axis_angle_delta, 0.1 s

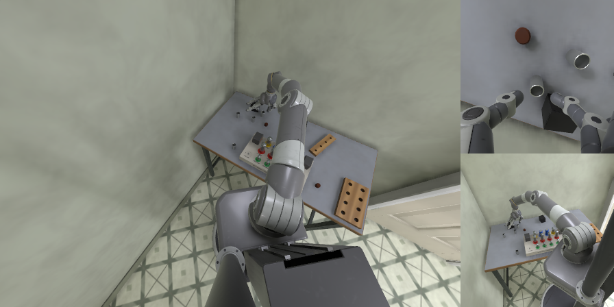R 810 -238 872, 15 1 -99, 24 97 4, 45, tips 0 -35 175, 30 125 157, 0 33 178, -30 125 157. Camera 5 146 1728, 48 -8 -87, -16 -99 0

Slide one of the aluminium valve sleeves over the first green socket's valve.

position: 0.1 0.0 -0.9; rotation: -0.33 -0.82 0.47 0.1; gripper: 3.7; thumb: 0.0 0.4 0.0; index: 0.0 0.0 0.0; middle: 0.0 -0.5 0.0; ring: 0.0 0.0 0.0
